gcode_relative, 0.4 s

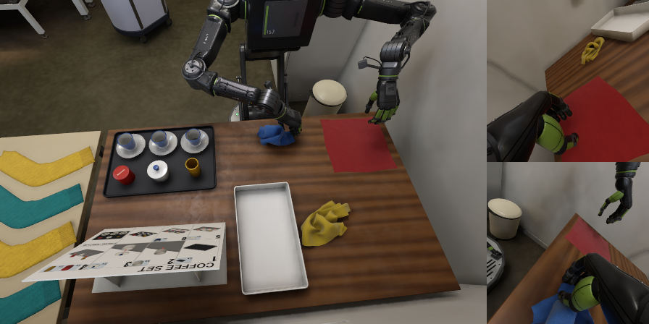R 464 -6 32, 0 0 -100, -1 100 0, 18, tips 15 30 125, 21 63 126, 4 64 125, -12 64 121, -28 66 109. L 494 296 122, 3 -1 -100, -100 -1 -3, 33, tips 15 -22 124, 21 -71 125, 4 -71 125, -13 -72 122, -27 -74 109. Base. Camera 987 -245 802, -44 5 -90, 9 100 1

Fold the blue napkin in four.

T1 G91 G1 X-0.2 Y5.7 Z14.7 A0.0 B0.0 C0.0 S24.2
T1 M100 (thumb) 0.0 -1.1 0.1
T1 M100 (index) 0.0 1.0 0.1
T1 M100 (middle) 0.0 1.1 -0.1
T1 M100 (ring) 0.0 1.1 0.0
T1 M100 (little) 0.0 1.5 0.0
T2 G91 G1 X0.0 Y0.0 Z0.0 A0.0 B0.0 C0.0 S33.7
